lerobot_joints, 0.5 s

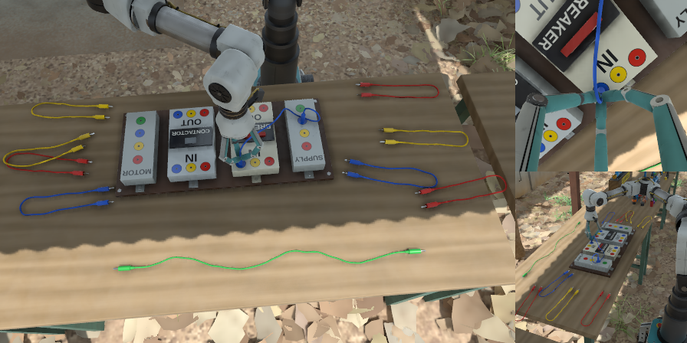R joints 105 40 -98 99 96 -87 42, 635 -181 86, 1 0 -100, 96 28 1, 1, tips 0 -7 198, 6 4 197, -5 3 197. Torso joints 278. Base. Camera 1069 -156 876, -44 2 -90, 8 100 -2
{"j1.pos": 105.1, "j2.pos": 40.4, "j3.pos": -98.1, "j4.pos": 98.9, "j5.pos": 96.3, "j6.pos": -86.8, "j7.pos": 41.6, "grip.pos": 1, "thumb_x.pos": 0.0, "thumb_y.pos": -7.4, "thumb_z.pos": 197.7, "index_x.pos": 6.0, "index_y.pos": 3.8, "index_z.pos": 197.3, "middle_x.pos": -5.2, "middle_y.pos": 3.0, "middle_z.pos": 196.9, "t1.pos": 277.8, "forward.pos": 0.0, "left.pos": 0.0, "turn_left.pos": 0.0}

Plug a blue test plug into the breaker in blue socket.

{"j1.pos": 111.6, "j2.pos": 35.7, "j3.pos": -94.7, "j4.pos": 97.5, "j5.pos": 102.8, "j6.pos": -92.7, "j7.pos": 47.2, "grip.pos": 15, "thumb_x.pos": 0.0, "thumb_y.pos": -20.0, "thumb_z.pos": 199.0, "index_x.pos": 17.4, "index_y.pos": 10.2, "index_z.pos": 199.6, "middle_x.pos": -17.3, "middle_y.pos": 9.8, "middle_z.pos": 199.3, "t1.pos": 278.7, "forward.pos": 0.1, "left.pos": -0.1, "turn_left.pos": 0.0}
